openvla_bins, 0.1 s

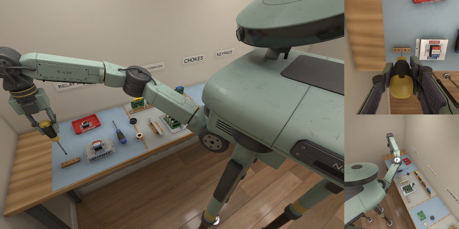R -454 50 582, -3 77 64, 86 -31 41, 31. Base. Camera 637, 3 -77 -64

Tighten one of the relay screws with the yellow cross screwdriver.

128 126 126 128 128 128 0 128 128 128
